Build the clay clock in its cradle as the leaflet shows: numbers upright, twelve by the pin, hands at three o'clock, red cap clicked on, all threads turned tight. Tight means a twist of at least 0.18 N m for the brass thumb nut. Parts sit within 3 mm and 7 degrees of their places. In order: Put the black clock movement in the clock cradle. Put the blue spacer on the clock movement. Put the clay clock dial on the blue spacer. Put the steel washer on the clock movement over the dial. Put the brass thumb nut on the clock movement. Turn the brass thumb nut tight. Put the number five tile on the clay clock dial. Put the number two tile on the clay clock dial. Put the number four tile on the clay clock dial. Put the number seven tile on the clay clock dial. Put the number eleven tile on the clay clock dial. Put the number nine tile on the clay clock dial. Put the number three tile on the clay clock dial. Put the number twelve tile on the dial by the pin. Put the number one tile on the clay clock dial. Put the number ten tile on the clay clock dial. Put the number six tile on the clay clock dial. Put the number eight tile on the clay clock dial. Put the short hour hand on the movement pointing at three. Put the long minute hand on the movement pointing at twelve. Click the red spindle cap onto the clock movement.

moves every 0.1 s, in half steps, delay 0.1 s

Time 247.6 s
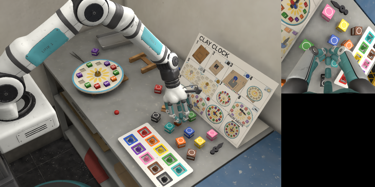C543 R531747483523591465405513470015t500485647i515495647m510514647r491513647l485495647e454613478

Rt500501500i499500500m499498500r501499500l502500500
Rt500502499i498500499m499498499r501498499l503501499
Rt500505498i494502497m496495496r504495497l506502496
Rt500501501i499500501m499499501r501499501l502501501
Rt500499500i501500500m500501500r500501500l501500500
Rt500502499i498501499m498498499r501498499l504501498
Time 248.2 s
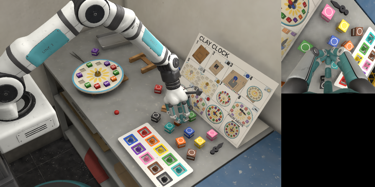C543 R531748483523591465405513470009t500488646i512496646m507510646r493510646l489496647e455614478

R498500499t500501500i498501501m499499501r501498501l501500500
R500506497t500502499i498501499m499498499r501498499l503501498
R501514496t500503499i497501498m498497498r502497498l505501498
R501516496t500499500i499500500m500499500r500499500l501500500
R501514496t500502499i496501498m497496498r503496498l504501498
R500510497m497496498
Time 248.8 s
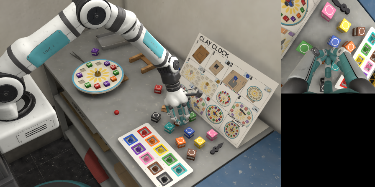C543 R532750482523591465405513470008t500488646i512496646m507509646r493510646l489497646e456616478

R500508497
R498506499
R498504499
R498502499
hold
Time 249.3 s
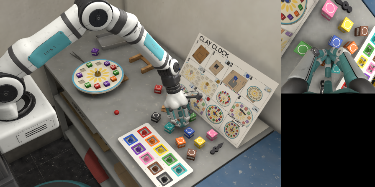C543 R532753482523591465405513470006t500488646i511496646m506508646r493509646l490496646e457618479

hold
hold
R493498509
R484498520
R480498528
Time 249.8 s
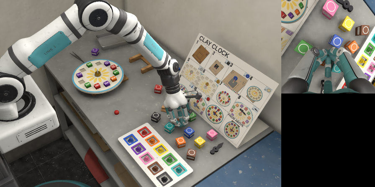C543 R531753484523591465405513470006t500488646i511496646m506508646r493509646l490496646e457618479

R479498529
R480498525
R484498520
R491498511
hold
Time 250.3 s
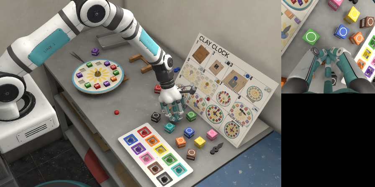C543 R526753490523591465405513470006t500488646i511496646m506508646r493509646l490496646e454617483

R498498499
hold
R498496499501502498500i497501499
R498476499504506498500t500498500i501500500m501501499r499501499l499500499
R497456500510516497500t500490500i509497500m506509500r494508500l490497500
R495454503521536496500t500485501i515496501m509513501r491513501l485495501
R493464505529558495500t500487501m509512501l486496501
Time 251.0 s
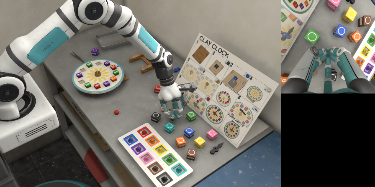C543 R526748491522592467404515476012t500485646i513495646m508511645r492511645l487496646e452613482

R494480508535572497500t500493500r495507501
R493492509537578499500i504499500
R493498509534576502500
R492496507529570505500
R492496507523560506500
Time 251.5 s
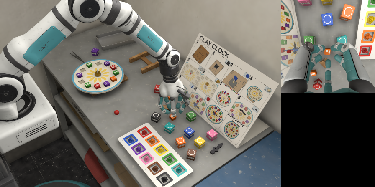C543 R524744494509599486411514542039t500472646i526492647m517522646r484522647l474492647e452609476

R493498505518550507500
R496500505513540506500
R496500502511528506500
R497498500506514505500
R498498499502504501500
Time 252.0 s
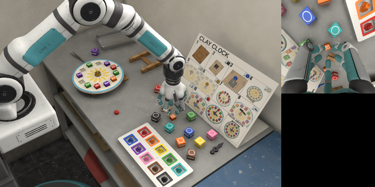C543 R522744496501600500437501578040t500472646i527492646m517523646r484522647l473492647e454609472

hold
hold
R498498499500500500500
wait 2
R501512498500512500500r501499500
R504526498500524500500t500503499i495501498m497496498r504495498l505501498
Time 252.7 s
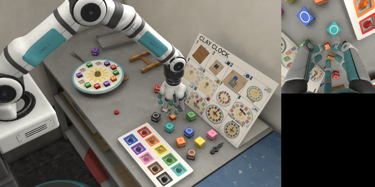C543 R522744496500600500439500579040t500472646i527492646m517523646r484522647l473492647e454609472

R504538498500522500500t500501500i499500500m499499500r501498500l501500500
R503540500500514500500t500501500i498500500m499499500r501498499l502500500
R500534500t500505498i494502497m496495497r504494497l507502497
R498526499t500502501i499500501m499499501r500500501l502501501
R498514499t500503501i498501501m499498501r501498501l502501501
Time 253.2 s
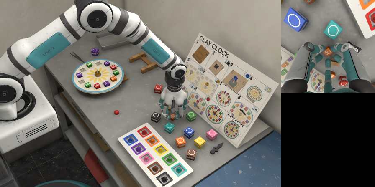C543 R523753496500600500451500587032t500475646i523492645m515520645r487518645l477492645e458616473

Rt500502501i499500502m499499502r501499502l501501502
R498500499t500505500i496501500m498497500r503497500l504501500
R498500499t500505500i495502500m497496500r503496500l505501500
Rt500499500i495502500m497496500r500499500l505502500
Rt500501499i499500499m499499499r501498499l501500499
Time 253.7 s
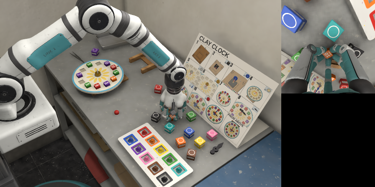C543 R523756496500600500451500587025t500480647i520494647m512517647r489516647l481494647e458617474

Rt500506497i494502496m496495496r504493496l506502496
Rt500511495i489503493m493491493r508489493l512504493
Rt500513494i486505492m491488492r510486491l515505491
Ri487504493m493488493r509487492
Rr507487492l514504492
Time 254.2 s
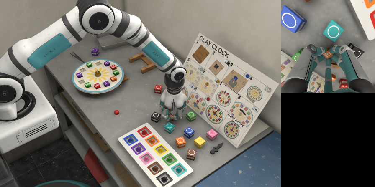C543 R523756496500600500451500587020t500481646i518494646m508516645r492515646l483495646e458617474

Rt500511495i486504493m498489495r503487493
R498494499r502486493l514503493
R498476499
R497452500t500512494m499489496r502487494
R487426510
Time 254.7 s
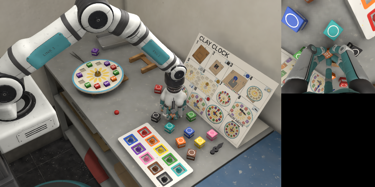C543 R523753496500600500451500587020t500480647i518494646m508515645r492515645l483494646e458616473

R473412524
R449426551m500488495r501486494
R426454574500498500500
R413478587
R409492589500498500500
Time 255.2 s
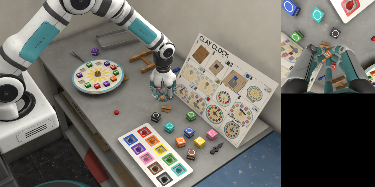C543 R511736509501600500450500587020t500480647i518494646m509515645r492514646l483494646e446602476

R408498590i486505492m501488495r500486494l514504492
R411498590502496501500
R409498589
R409498589t500513493m502488496r499486494
R409498589502498501500
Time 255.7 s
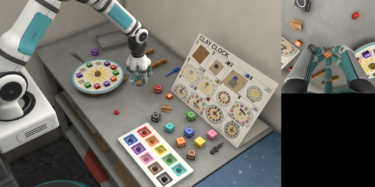C543 R486736534500600500448500586020t500480647i518494646m509514645r492514646l483494646e434597488

R411498590502496501500
R411498590
R411496590502498501500
R409496589502498501500
R410498587502496501500
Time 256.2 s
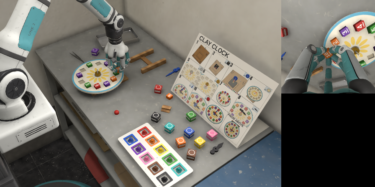C543 R462735558500600500446500584020t500480647i518494646m509515645r492514646l483494646e423598500

R417498582
R422500576
R433506565502498501500i485505492m503489496r498486495l515503492
R446516552
R465524534
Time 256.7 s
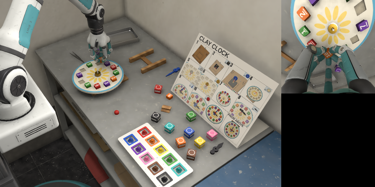C543 R441737579500600500444500583020t500480647i518494646m509515645r492514646l483494646e412602510

R481528518
R491518505
R497504500
R500498497
hold
hold
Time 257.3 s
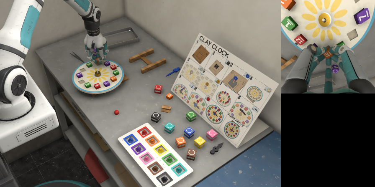C543 R437742583500600501444499583020t500480647i518494646m509515645r492514646l483494646e411607515

hold
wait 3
R498502499494500498500
R497506500490500497500
R497510500488500496500
R499508502490502497500
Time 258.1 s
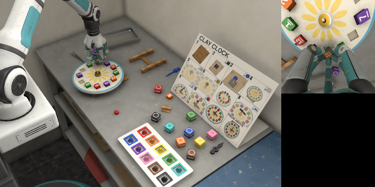C543 R437743583501600496444504583020t500480647i518494646m509515645r492514646l483494646e411609517

R498508499
R498504499
R498504496t500514492i485504491
R500504497
hold
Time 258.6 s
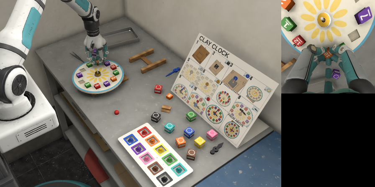C543 R437745583502600492445508583020t500480647i518494646m509515645r492514646l483494646e410612519

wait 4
Rt500509496i491502495m500495498r501493497l510501495
R500496497t500501499i498500499m500499499r500499499l502500499
Rt500499500i501500500m501500500r499500500l499500500
Rm501500500r499500500
Rt500500499m501500500r499500500
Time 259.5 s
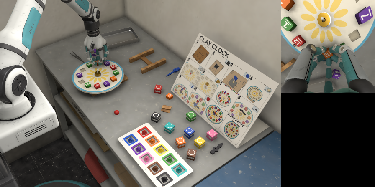C543 R437745583502600492445508583022t500478647i519493646m509516645r492516646l482494646e410612519

Rt500499500i501500500m502501500r498501500l499500500
Rt500498500i502499500m502502500r498502500l498499500
Rm502502500r498502500
Rm501501500r498501500
R500496497m502501501r497502500l498499500
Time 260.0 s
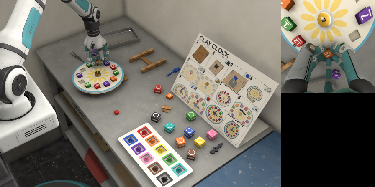C543 R437745583502600492445508583027t500476647i521493646m511518645r490517646l480493646e410612519

R502480494i501500500m502501501
R510460490500498497500m502501501r498501500
R535454472503498492500l499500500
R563460453507498488500m501501500
R585474438508498483500
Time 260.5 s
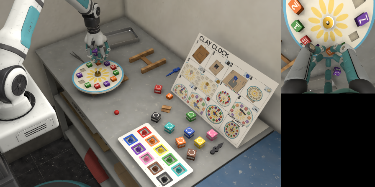C543 R441739581505600493445508583031t500476647i522492646m513519646r487519646l478492646e411607515

R597488429508498481500r499500500
R603496426509498479500
R603498426509498479500
R603498426509496479500
R603498426510496477500
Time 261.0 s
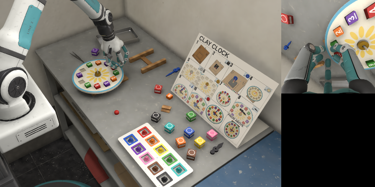C543 R467736563521598501445511583032t500476647i522492646m514519646r486519646l478493646e418599504

R603500426510498477500
R601500427509498479500
R594498434508498481500
R580498444508498483500
R571498449507498485500
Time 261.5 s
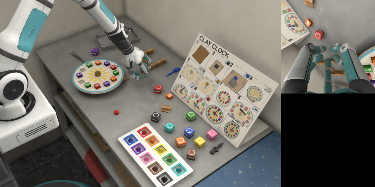C543 R494736545538592511444514582032t500476647i522492646m514519646r486519646l478493646e428597494

R562500455506498487500
R554500461504500488500
R550500463504500488500
R549502465504498488500
R543508468503498490500
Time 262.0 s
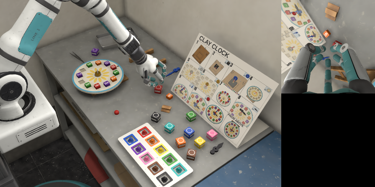C543 R511736534548586516445516582032t500476647i522492646m514519646r486519646l478493646e435598488

R540512473505500491500
R530518478503500492500
R520526485
R510520490
R504508495501500498500
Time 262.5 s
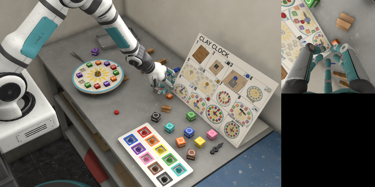C543 R520741528553582518446517582032t500476647i522492646m514519646r486519646l478493646e442603486

hold
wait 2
R498498499
hold
hold
R504504498t500501499
